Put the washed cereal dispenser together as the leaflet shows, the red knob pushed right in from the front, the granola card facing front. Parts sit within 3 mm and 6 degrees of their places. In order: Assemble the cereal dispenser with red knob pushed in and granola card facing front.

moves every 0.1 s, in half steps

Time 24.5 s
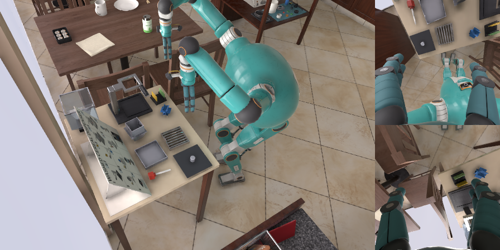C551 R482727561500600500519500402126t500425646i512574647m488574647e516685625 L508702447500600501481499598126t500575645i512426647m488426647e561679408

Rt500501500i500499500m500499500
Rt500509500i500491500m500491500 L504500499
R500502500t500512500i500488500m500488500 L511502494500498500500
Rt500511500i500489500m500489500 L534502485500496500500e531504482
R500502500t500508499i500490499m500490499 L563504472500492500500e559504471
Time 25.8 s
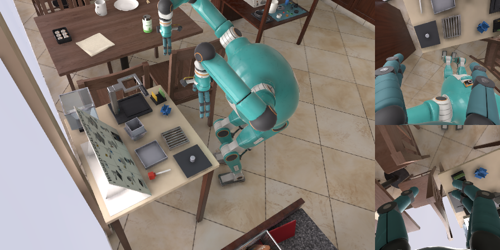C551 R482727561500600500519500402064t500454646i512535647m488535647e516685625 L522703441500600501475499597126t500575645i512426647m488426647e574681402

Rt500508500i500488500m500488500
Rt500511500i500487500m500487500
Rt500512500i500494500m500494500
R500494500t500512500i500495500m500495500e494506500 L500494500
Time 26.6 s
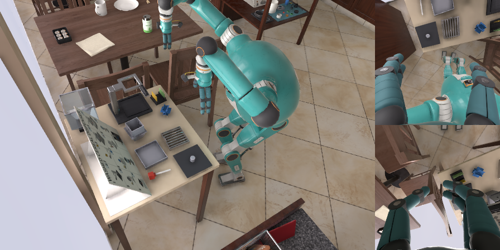C551 R483720561499600500519500402026t500475645i512518647m488518647e513685625 L522696441499600501475499597126t500575645i512426647m488426647e575675402

R503446500t500512497i500494498m500494498e491478492 L501444501e502452507
R501454499501500501500t500517494i500489496m500489496e496472493 L501452501499500501500e503456506
R500458500t500500501i500503501m500503501e500470494 L501458501e506458503
R501456501i500506502m500506502e501468496 L503458500e506458503
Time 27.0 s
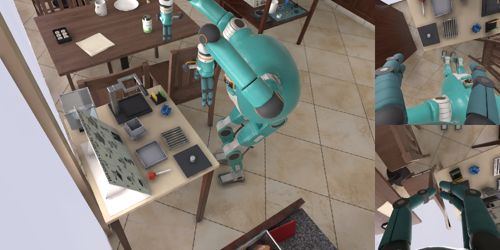C551 R483709561498600500519500402007t500488642i512512644m488512644e512679624 L523685441498600500475499597126t500575645i512426647m488426647e575665403

R503454500499500501500e504466496 L503456500e506456503
R501454499e507464496 L501454501e507454504
R500458500e507466493 L500456500e506456506
R499460501e508470489 L500460500e506458506
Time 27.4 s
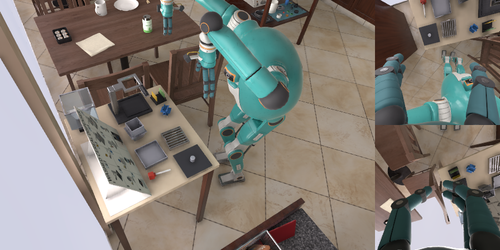C551 R483699561497600499519500402021t500480646i512519647m488519647e513672623 L523675441498600500475499597126t500575645i512426647m488426647e577655405

R497468500501500499500e511474488 L497466500e504462507
R497484500501500496500e511482488 L493482499501500499500e507466507
R496504499e500504486 L489500497501500496500
R494512497500500497500e493516490 L490508499
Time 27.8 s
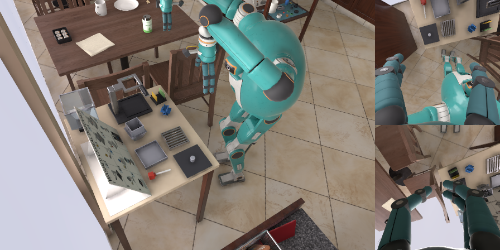C551 R483694561499600500519500402021t500480646i512519647m488519647e515669620 L522671441499600501475499597126t500575645i512426647m488426647e578647406

Re493512496
hold
L506494500
hold
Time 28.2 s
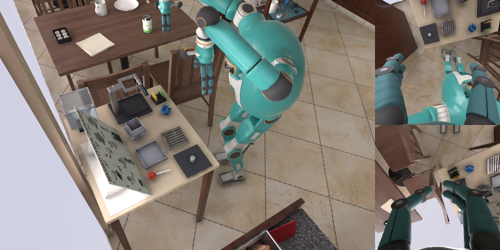C551 R482696561500600500519500402021t500480646i512519647m488519647e514670620 L521672441500600501475499597126t500575645i512426647m488426647e577648406

B500501504
B501503513
R500498500 B503506525
B504510536
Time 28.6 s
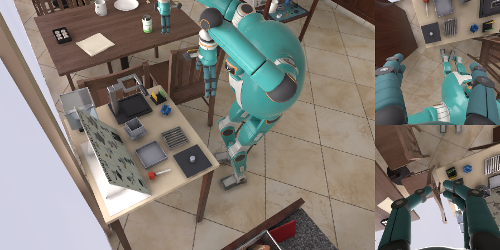C551 R481696555500600500523500403021t500480646i512519647m488519647e510670615 L524671437500600500472500596126t500575645i512426647m488426647e581648404

B504513547
B504515556
B505517565
B506519571
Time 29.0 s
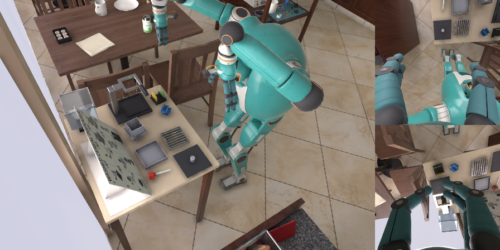C551 R478696528500600500538500408021t500480646i512519647m488519647e497670592 L540671418500600500457499590126t500575645i512426647m488426647e602648395

B506520575
B506521578
B507521580
B507521578
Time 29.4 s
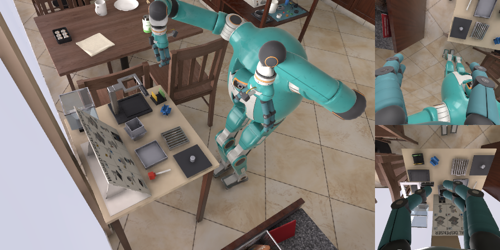C551 R481696489500600500558500419021t500480646i512519647m488519647e485670556 L566671397499600500437499578126t500575645i512426647m488426647e632648389

B506520575
B505519570
B505517564
B505515556
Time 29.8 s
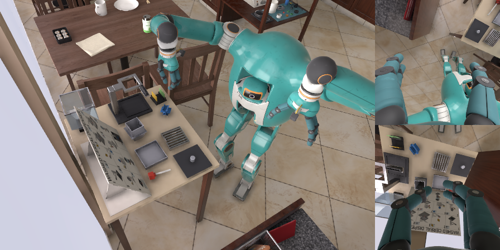C551 R492695456500600500574500433021t500480646i512519647m488519647e481670522 L595671383499600500422499563126t500575645i512426647m488426647e660648389

B504512547
B503509536
B502506525
B501503512
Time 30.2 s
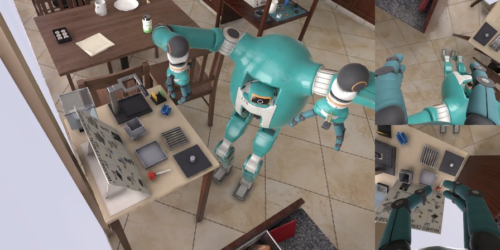C551 R500695439500600500581500442021t500480646i512519647m488519647e482670503 L611672378499600500415499553126t500575645i512426647m488426647e675648392

hold
hold
hold
hold
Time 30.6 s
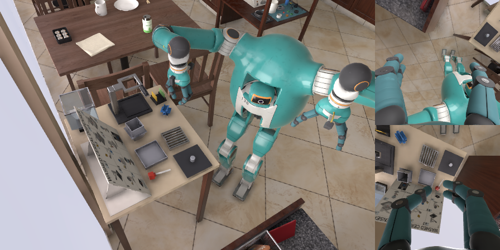C551 R500695438500600500582500442021t500480646i512519647m488519647e482670503 L611671379499600500415499553126t500575645i512426647m488426647e676648392

hold
hold
R499502499499502501500
R493506496497504503500
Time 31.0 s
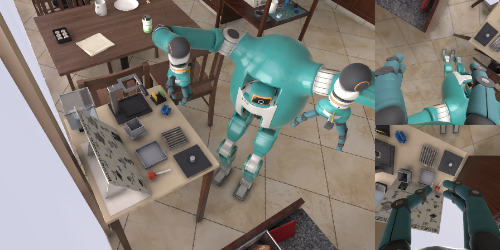C551 R500696438500600499581500442021t500480646i512519647m488519647e482670503 L611671379499600500415499553126t500575645i512426647m488426647e676648392

R487512493494510506500
R481518488490514507500
R474524484487518510500
R468528481485520513500
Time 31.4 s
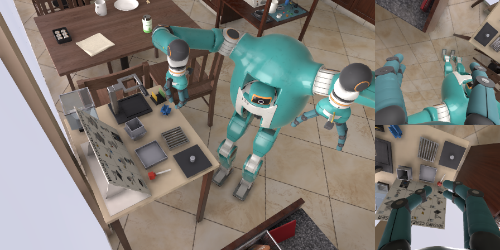C551 R496699435494600493575500434021t500480646i512519647m488519647e481672505 L611671379499600500415499553126t500575645i512426647m488426647e676648392

R463532478479524516500e492506526
R459532477475526517500e491506533
R453534477471526519500e491510533
R450534474468526519500e491514536
